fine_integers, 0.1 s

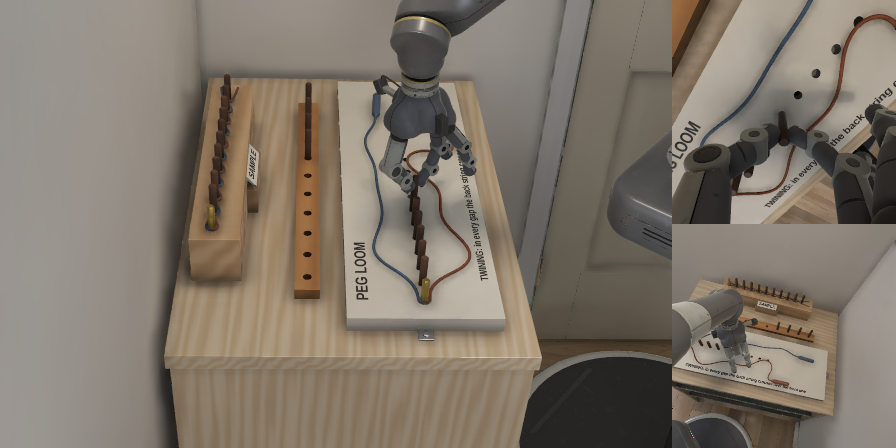R 438 300 894, -1 -4 -100, -23 -97 4, 6, tips 0 -16 175, 30 95 176, 0 13 178, -30 95 176. Base. Camera -327 1425 1862, 50 -60 -62, -76 -65 2
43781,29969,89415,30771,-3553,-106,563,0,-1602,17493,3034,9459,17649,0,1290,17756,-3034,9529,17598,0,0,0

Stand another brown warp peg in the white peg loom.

43765,29970,88981,30762,-3551,-121,0,0,51,16763,3034,9511,17612,0,-1413,16394,-3034,9524,17597,3,0,1
